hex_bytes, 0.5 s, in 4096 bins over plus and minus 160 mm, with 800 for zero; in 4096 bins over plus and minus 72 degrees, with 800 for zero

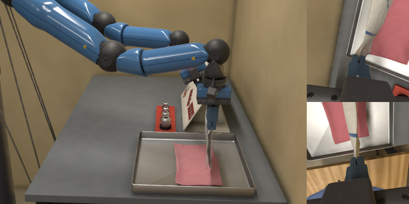R 182 495 1094, 0 100 0, 100 0 -3, 2. L 198 500 1350, 46 85 -24, -88 47 -3, 2. Base. Camera 711, 1 36 93, 100 -1 0

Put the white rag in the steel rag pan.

7F757FB1381180180AFFF773BC59126FD78A7FDFFF800800800
